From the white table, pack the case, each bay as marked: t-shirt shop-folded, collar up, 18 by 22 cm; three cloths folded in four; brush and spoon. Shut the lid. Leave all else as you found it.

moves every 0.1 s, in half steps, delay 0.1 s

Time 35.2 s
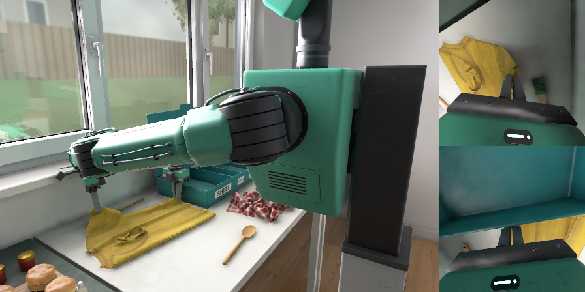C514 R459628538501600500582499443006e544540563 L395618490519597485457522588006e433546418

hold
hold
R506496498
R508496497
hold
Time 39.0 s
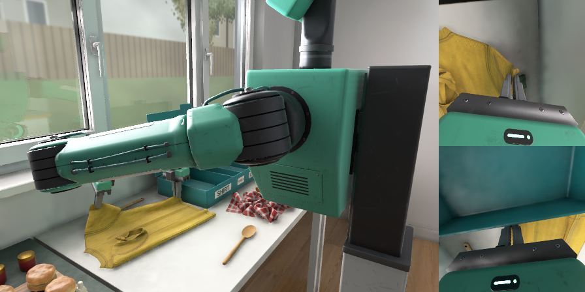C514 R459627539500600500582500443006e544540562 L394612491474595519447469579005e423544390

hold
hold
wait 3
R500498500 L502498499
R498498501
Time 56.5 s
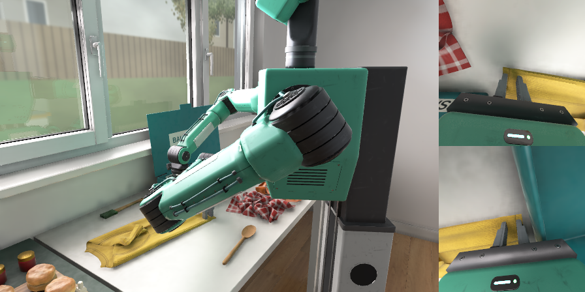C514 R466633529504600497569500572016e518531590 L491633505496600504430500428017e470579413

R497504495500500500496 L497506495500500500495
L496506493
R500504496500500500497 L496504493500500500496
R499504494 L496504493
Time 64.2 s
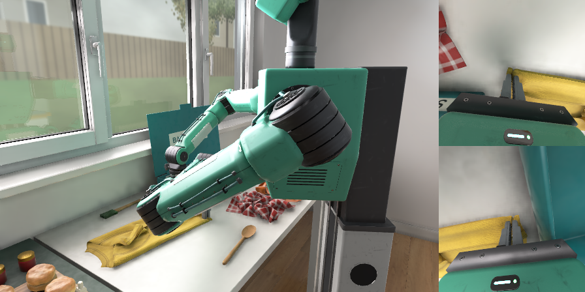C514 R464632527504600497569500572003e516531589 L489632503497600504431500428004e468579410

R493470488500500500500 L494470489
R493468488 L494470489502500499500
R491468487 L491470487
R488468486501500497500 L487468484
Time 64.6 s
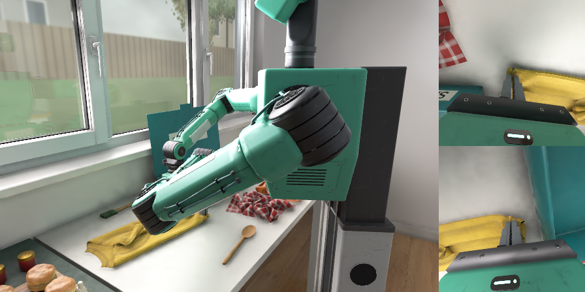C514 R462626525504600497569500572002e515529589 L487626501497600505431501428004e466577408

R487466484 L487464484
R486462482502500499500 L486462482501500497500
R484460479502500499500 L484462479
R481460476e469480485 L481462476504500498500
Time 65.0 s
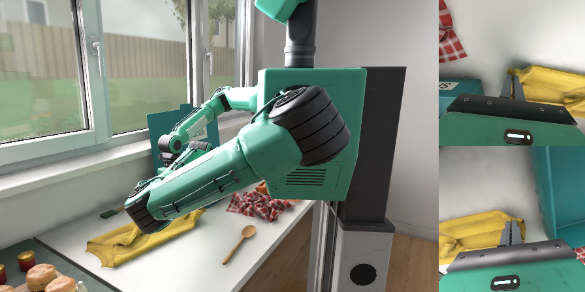C514 R458618522505600498569498572002e512527587 L484618497498600505431502428004e463574405

R480460475504500498500e466480484 L480460475
R476458472503500496500 L475460470502500499500
R472458469503500496500 L474458468503500496500
R471458466504500498500 L468458465
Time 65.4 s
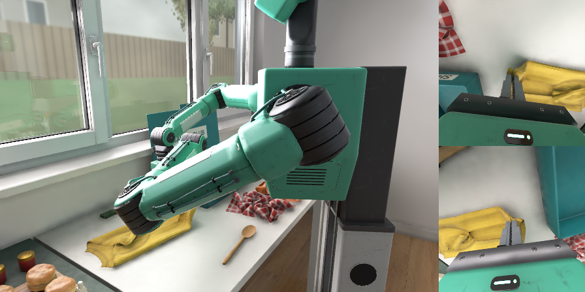C514 R454611517507600499569496572002e506524585 L480611493499600507431504428004e460572400

R468460461504500498500 L466462461503500496500e478480459
R462462459503500496500 L464464458503500496500
R461464457504500495500 L460466455504500495500
R459468454505500497500 L459470452504500495500
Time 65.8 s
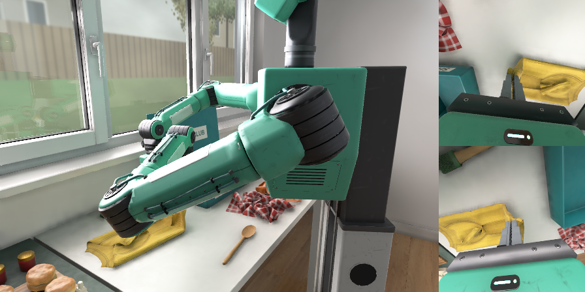C514 R445601508510600501569492572002e494520576 L471602484502600509431508428004e454568388

R458474450505500497500 L456474451505498497500
R455480449505500497500e441490445 L456480451505500497500
R453486450504500495500e441490441 L455488449503500496500
R453494450504500495500 L451494447503500496500
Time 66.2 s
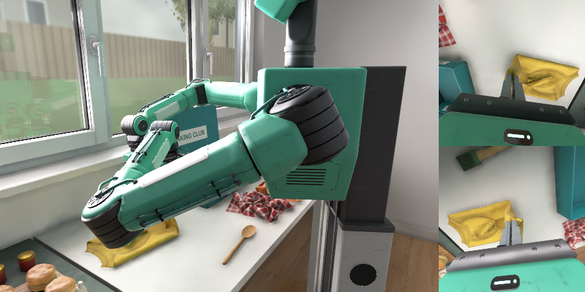C514 R435596498513599505569487571002e481517565 L461597473505599513431513428004e452566375

R455500449505500497500 L451502447504500495500
R455508449504500498500 L455510449504500495500
R455512449504500498500 L456512451505500497500
R459518454505500497500 L459518452505500497500
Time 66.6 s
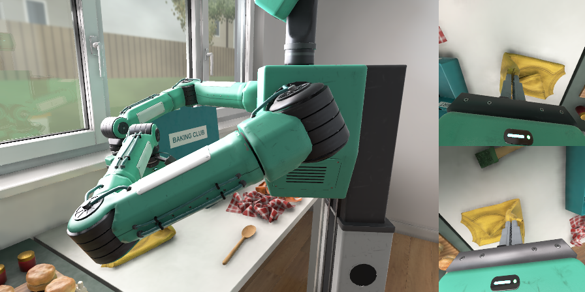C514 R425597487516598508568483571002e471520552 L450598462509598516432517429004e453566362

R460522455505500497500 L459524454504498495500
R464526458504500498500e465518435 L463528456
R466530461504500498500e471520436 L466530461504500498500e504510482
R469530467504500498500e474526439 L469532467e510510468
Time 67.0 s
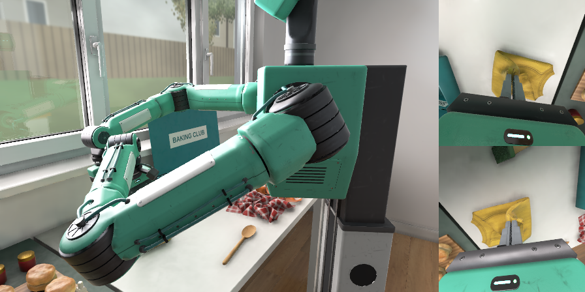C514 R416603477518598512568479570002e464523538 L441604453511598519433521429004e456568353

R472534469e479526443 L471534468504500498500
R476536472502500499500 L478536471504500498500
R480534475502500499500 L478534476504500498500
R482534478502498499500 L482534478
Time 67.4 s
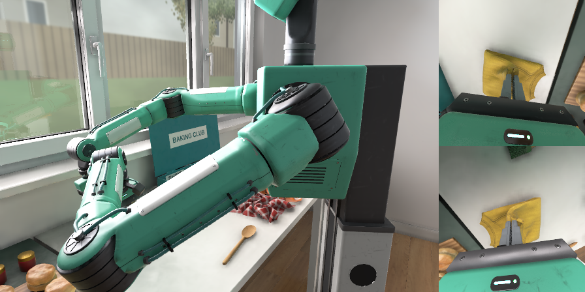C514 R410610471520597513568477570002e460527529 L436610447513597521433524430004e458569348

R483532482502498499500 L482532480502500499500
R487532484502500499500 L486532482
R488530486 L487530484502500499500
R489528488502500499500 L489528488
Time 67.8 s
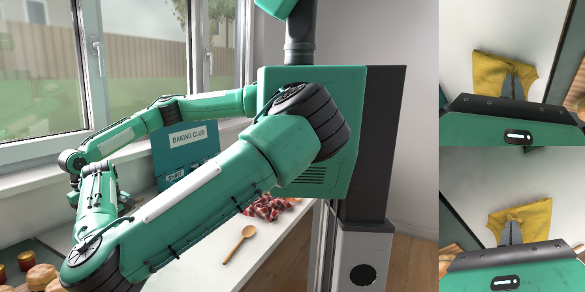C514 R406618466522597515567474570002e458535519 L431619442514596522433526430004e461572344

R492528489 L490528490
R492524489 L493526490
R493524490 L493524490502498499500
R494522494 L495524491
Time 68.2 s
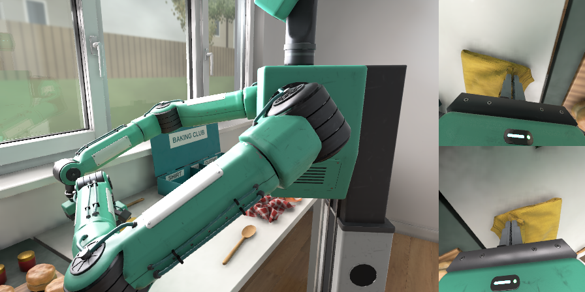C514 R403624464522596515567473570002e458539512 L428625439514596523433526430004e463573343

R497520495 L496522493
R500512496502500499500 L498512496
R502504499
hold
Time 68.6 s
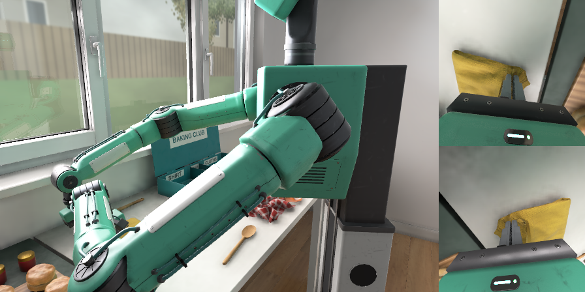C514 R402628463523596516567473569002e458542509 L427629438515596524434527430004e463575343

hold
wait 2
R501498502 L502500504
R502498504
hold
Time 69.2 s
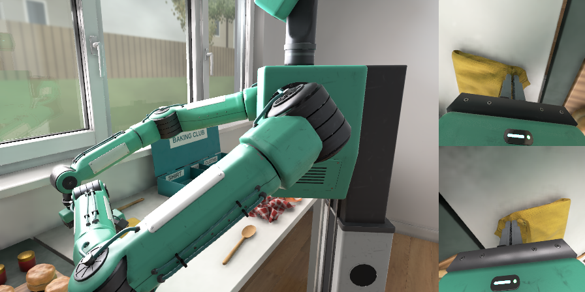C514 R402628463523596516567473569002e458542509 L427629438515596524434527430004e463575343

hold
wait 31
R503492501 L504492503499502498500e494508506
R504484503 L504484503e491504505
R505480504 L503480505
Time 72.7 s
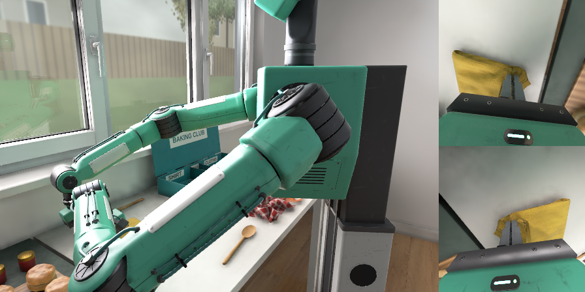C514 R402628463523596516567473569002e458542511 L428628438516596523433528431004e462575343

R506480503 L503478505
R511486503 L508484507
R511492503 L508490507
R512504505 L509502509
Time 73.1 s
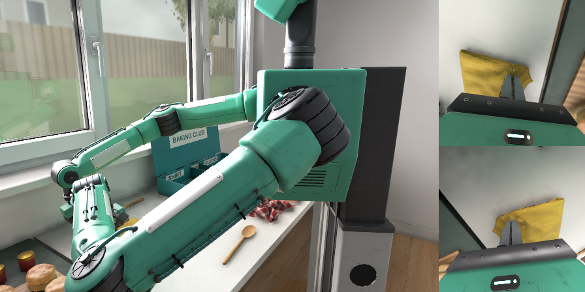C514 R404624464523596516567473569002e458540514 L428624440516596523433527431004e462574344

R513512507 L511512508
R509516504 L508516507
R505514502499500503500 L504514503498502501500
R504512500 L502512499
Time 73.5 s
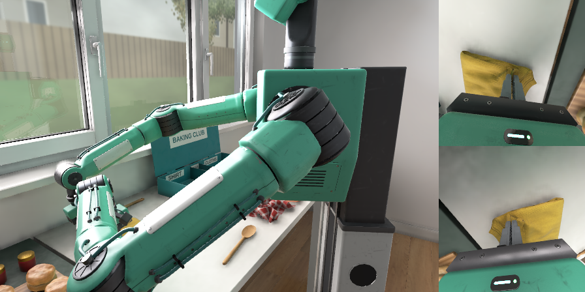C514 R405627464523596516567473569002e458541515 L430627441516596523433527431004e462576345

R503508501498500501512 L502508499499500503510
R502506499 L501506497
R502504499498500501517 L497504495500500500513
R501502497 L494504494
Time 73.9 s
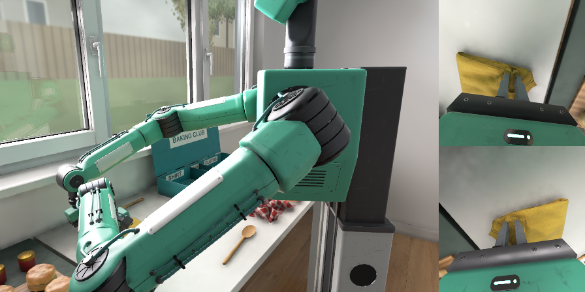C514 R405629464522596515567474570024e459543515 L430629440515596522433526431024e463576345

R498500496500500500512 L495502496500500500511
R498498496 L497500495
R498498496500500500509 L496498493500500500508
R497500495 L494498494
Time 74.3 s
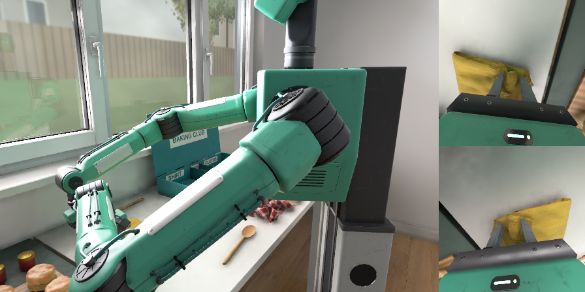C514 R404630464522596515567474570047e458543513 L428630439515596522433526431044e463576344

R497500495 L494500494
R499504498 L498504496
R503506501 L503508501
R503504501
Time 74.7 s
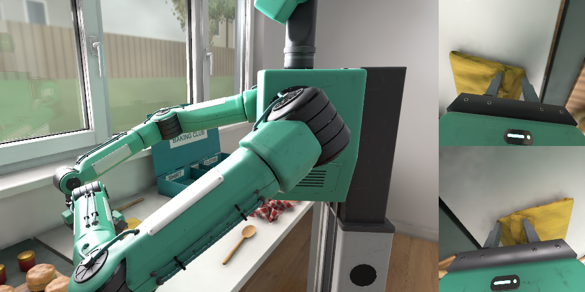C514 R404631463522596515567474570048e458544512 L427631438515596522433527431044e463576344

hold
hold
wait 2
R503500501 L503500501
R504504503 L503504501
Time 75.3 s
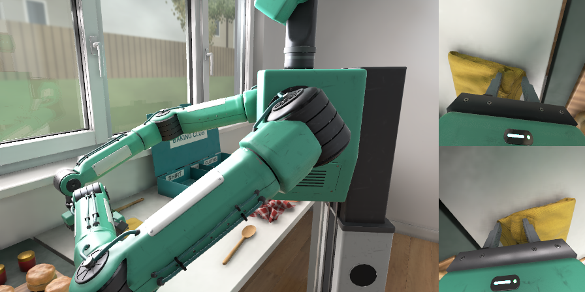C514 R404631463522596515567474570048e458544512 L427631438515596522433527431044e463576344

R504506503 L503506501
R504506503 L504506503
R504508503 L504508503
hold
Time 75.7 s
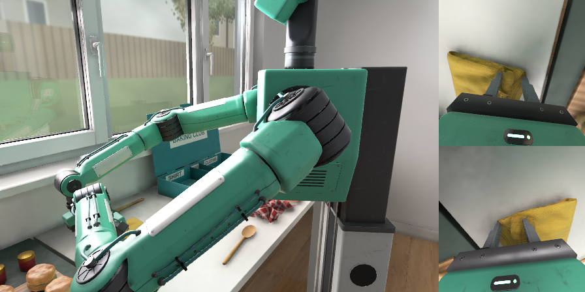C514 R404632463521597514567475570048e459545512 L427632438515596522433526431044e463577344

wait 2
L503506501500500500500
hold
L503508501
hold
R504506503502500499494 L504506503501500497496
R506506503504500498500
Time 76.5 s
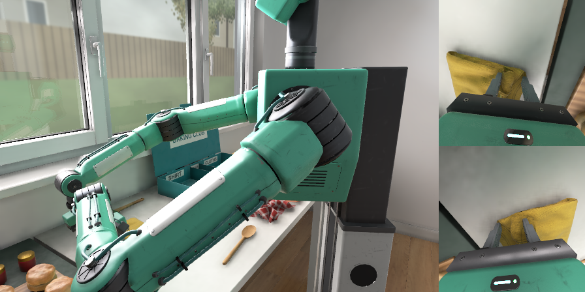C514 R404632463521597514567475570048e459545512 L427632439514597522433526431044e463577344

R507508505503500496493 L506508503503500496490
R508506507503500496500 L507506505503500496496
R508506507504500498496 L507506505503500496497
R508506507504500498500 L507506505
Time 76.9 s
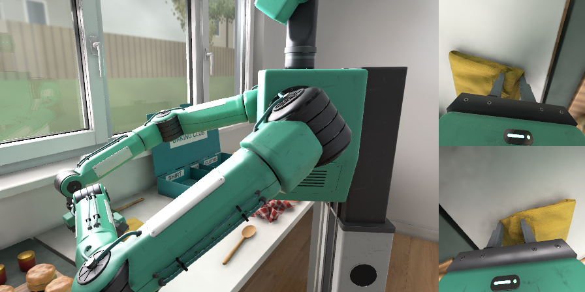C514 R404632463522596516567473569034e459545512 L428632439516596523433528431036e463577345

R508506507503500496495 L509506504504500498490
R508506507503500496500 L507506505
R507506505503500496495 L506506503503500496497
R508506507503500496500 L507506505
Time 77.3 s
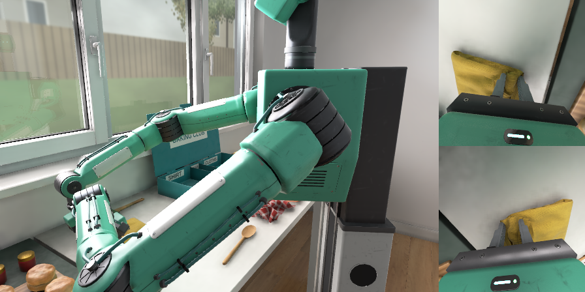C514 R405632464524596517566471569026e459545511 L428632440517595525434530431025e464578344

R508506507504500498495 L507506505501502497495
R508506507504500498500 L509506504503502496500
R506506508503500496494 L509506504503500496495
R506508508503500496500 L507508505
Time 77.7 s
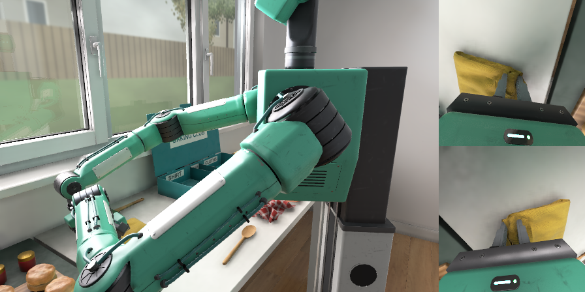C514 R406632465526595519566468568019e458545510 L429632440519594527434533432017e464578344

R507508505504500498493 L507506505501500497494
R508508507 L507506505503500496500
R506508508502500499494 L507508505503500496495
R506508508503500496500 L507508505
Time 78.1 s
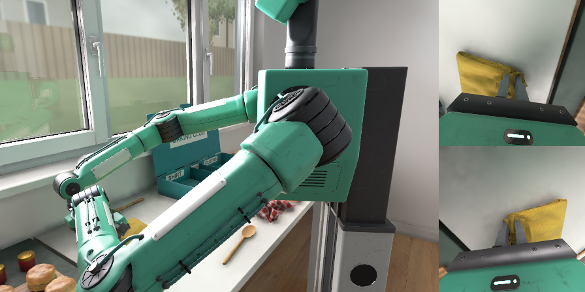C514 R407632465527594521565466568013e458545510 L430632441521594529435535433012e465579345

R506508506501500497494 L507508505501500497494
R505508504500500500494 L506506503499500498494
R505508504
hold
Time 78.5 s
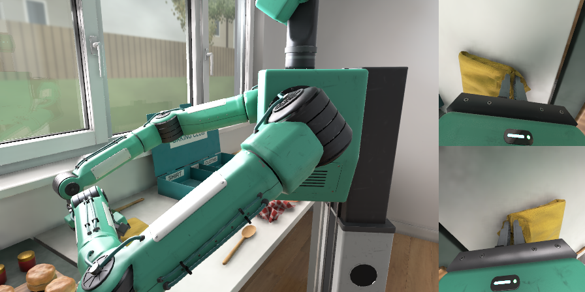C514 R407632466528593522565465567008e458545509 L430632441522593529435536433009e465579345

L503508501500500500500
R504506503
L505506502
hold
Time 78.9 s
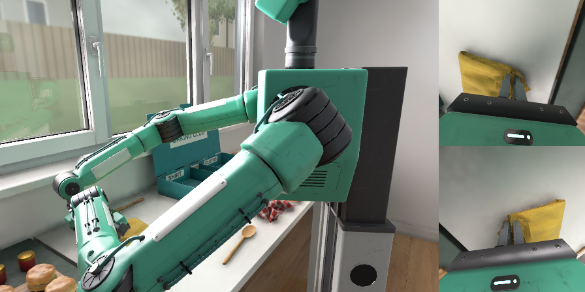C514 R407631466528593522565464567008e458545509 L430632441522593530435536433009e465579344

hold
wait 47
R506502503 L504504503498502501500
R506498503498500501500 L505498502
R505492504496500502500 L506492503496500502500
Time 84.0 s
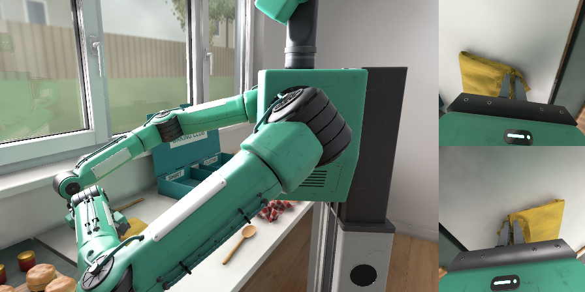C514 R407631466528593522565465567007e458545510 L430631441521593529435536433008e464579344

R506486506497500504500 L506486503496500505500
R508482507496500505500 L507480505496500505500
R510476506496500505500 L507476505496500505500
R508472507496500505500 L508474507494500506500
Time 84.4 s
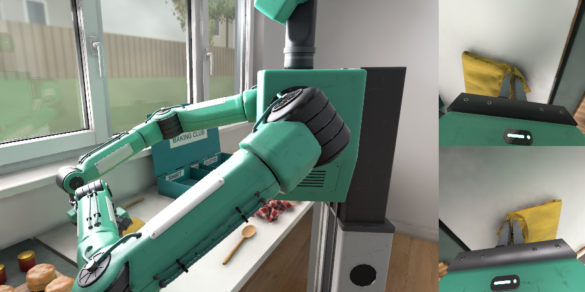C514 R408627467526595519566469568007e459542516 L431627442518595526434531432008e463577345

R508470507494500506500 L508472507494500506500
R509472509494500506500 L509470509496500505500
R509470509496500505500 L510470510496500505500
R511472508495500503500 L512474510496500505500
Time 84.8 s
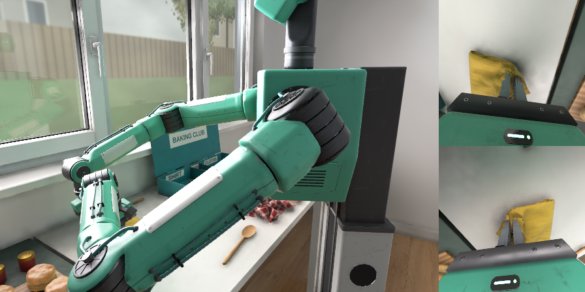C514 R409621469522596515567474570007e460538524 L433621444514596522433526431008e461575346

R511476508495500503500 L511476508496500505500
R510480506497500504500e506486520 L509480509
R508482507497500504500e503488514 L508482507496500502500
R507486505496500502500e501490511 L507486505496500502500
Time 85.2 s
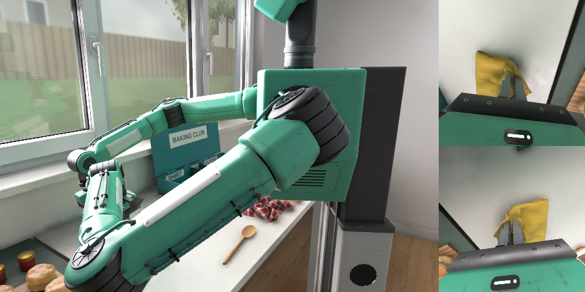C514 R411617470519597513568478570007e461535530 L434617446512597519432522430008e460573348

R505490504e505496509 L507490505497500504500
R504492503 L506494503
hold
hold
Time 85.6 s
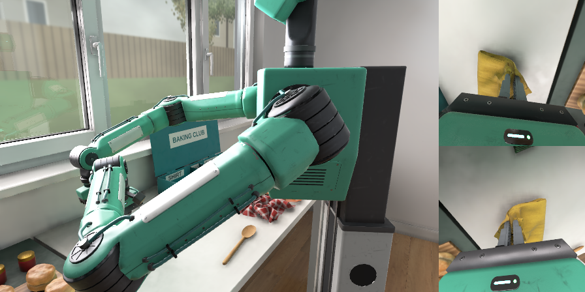C514 R412616471519598511568479570007e462534531 L435616446511598518432520430008e459572349

hold
hold
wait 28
R506496503499504503500 L505494504500504500500
R510492506497508504500 L508488507500508500500
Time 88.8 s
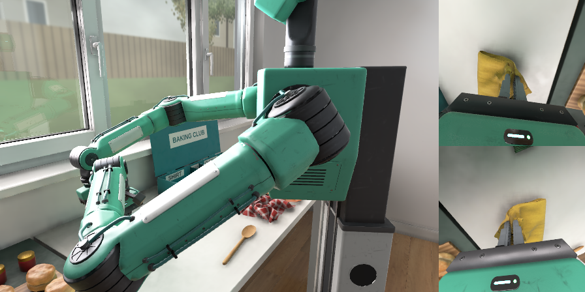C514 R412616471518598511569479570007e462534532 L435616447511598518431521431008e459572349

R512488510 L512486510
R512486510 L512486510498502501500
R512484510499500503500 L511486508
R514484509 L514484509499500503500
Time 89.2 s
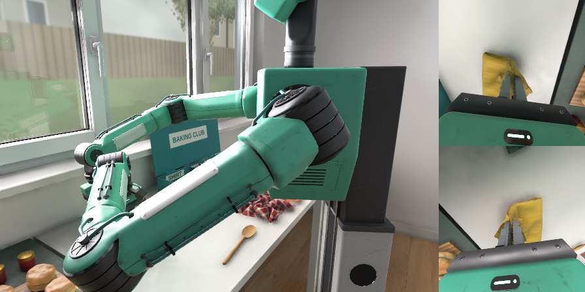C514 R414613473517598510570481568007e463533535 L437613449511598517429520432008e458572351

R515482510498500501500 L515482510
R516480512498500501500 L516480512496500502500
R517478511496500502500 L516478514496500502500
R518478513497500504500 L519476515497500504500
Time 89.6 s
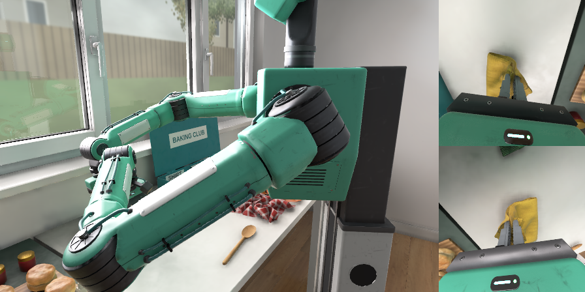C514 R417609476516598508571483569007e466531542 L440609452509598516429518432008e457570354

R519474515497500504500 L518474513497500504500
R518470513497500504500 L518470513497500504500
R519466515497500504500e515482528 L519468515496500505500
R522464516495500503500e515480528 L522464516496500505500
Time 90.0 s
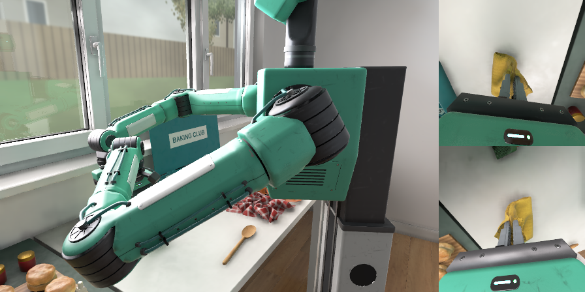C514 R421603479512599506571487569007e469527548 L444603455506599513429514431008e455568358

R525460516494502506500e521476536 L522458516494502506500
R526454520494506506500e526480541 L519454515494506506500
R527450522494510506500 L518452513493510508500e480464526
R526450520495514507500 L515450508493514508500e475446520
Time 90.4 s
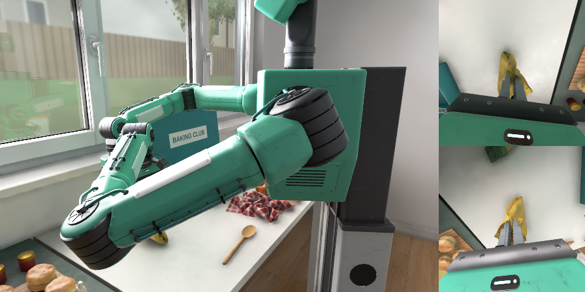C514 R426594484508600501574493566007e475522558 L448594458502600508425507434008e451563364

R522454511495516507500 L507454501496516505500e475438509
R518460504496516505500 L502460492497518504500e482450496
R517462498496520502500 L496462484497520504500e484448488
R516464496498522501500 L494464480499522503500e485442481
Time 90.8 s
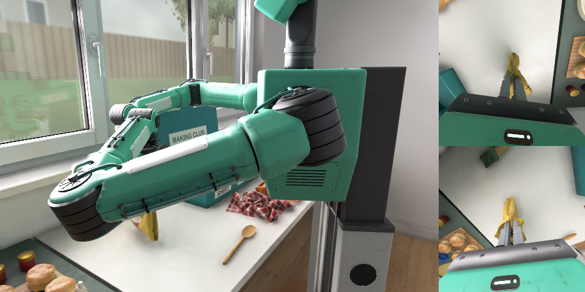C514 R430585485504600496583499556007e480518564 L449585457499600505417502444008e446550364

R516468496499524503500 L490466481499522503500e490454481
R517470493499524503500 L490470481499524503500e495472482
R516470492500526500500 L489472479498526501500
R515472490500526500500 L487472480498526501500
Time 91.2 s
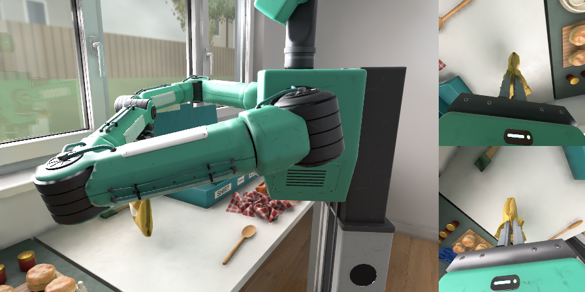C514 R433578485502600495592500540007e482515565 L446578453499600505408501460008e445542360

R515474490500524500500 L488474482501524502500
R515476490500522500500 L490476481501524502500
R515476490500520500500 L490478481500522500500
R512478489500520500500 L489478483500520500500
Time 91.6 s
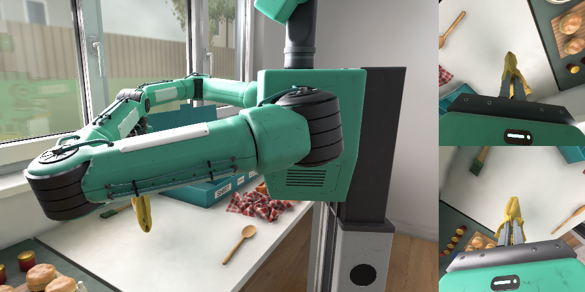C514 R436574483501600495597500524007e483513566 L443573450499600505403501477008e445539356

R512480489500520500500 L490480485500518500500
R511482487500518500500 L490482485500518500500
R510482488500516500500 L490484485500516500500
R510484488500514500500 L491484487500516500500
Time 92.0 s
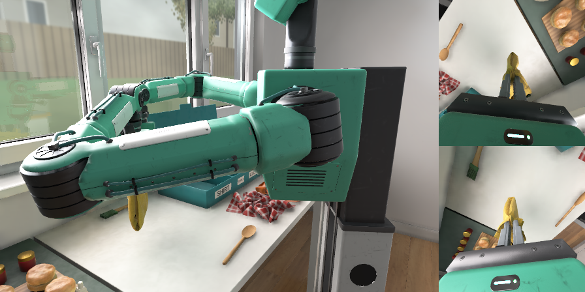C514 R438570480500600494600500510007e482511565 L440569446500600505400501490008e445537354

R508486489500514500500 L492486489501514502500e500482491
R508488489500514500500 L493488488501512502500e500474487
R508488489500512500500 L494488489500512500500e500474487
R508490489500510500500 L494490489500510500500e500476491
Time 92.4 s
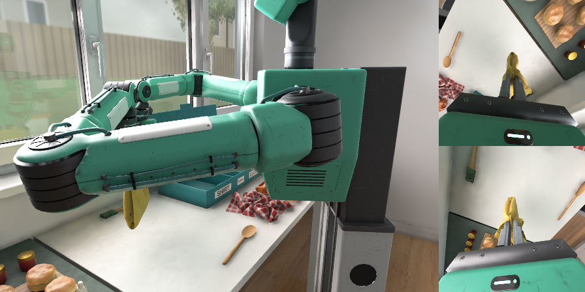C514 R439567478500600494600500500007e482509564 L438567444501600505400501500008e445532351

R506490490500508500500 L495492491500510500500
R504492491500508500500 L495492491500510500500
R505492493500508500500 L495492491500508500500
R505492493500508500500 L496492493500506500500
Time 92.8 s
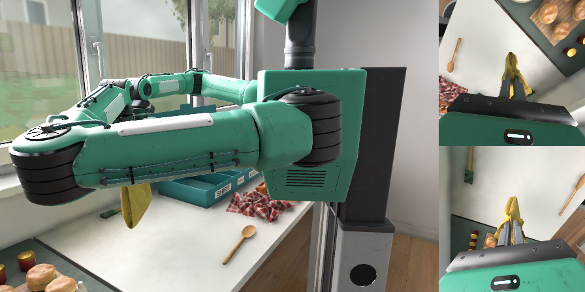C514 R440566477500600494600500494007e481508563 L437566443501600505400501507008e445530349

R505492493500506500500 L497492495500506500500
R503494494500506500500 L497494495501506502500
R503496496
L501498497
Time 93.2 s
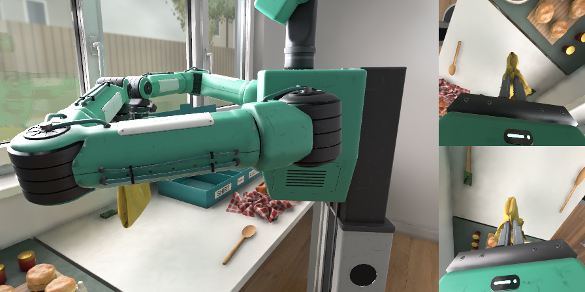C514 R440565476499600494599500490007e481508563 L436565442501600505401500510008e445530349

R504498498
hold
hold
R502498499
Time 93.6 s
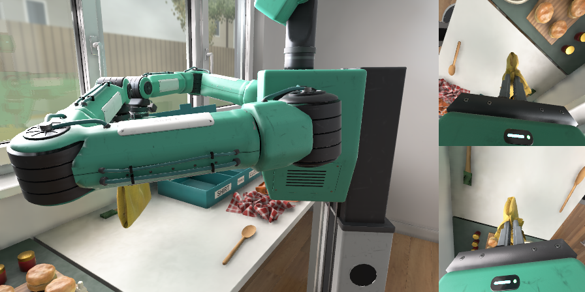C514 R440565476499600494599500490007e481508563 L436565442501600505401500510008e445530348

L504498498
R503498496
L503498496
R502498499
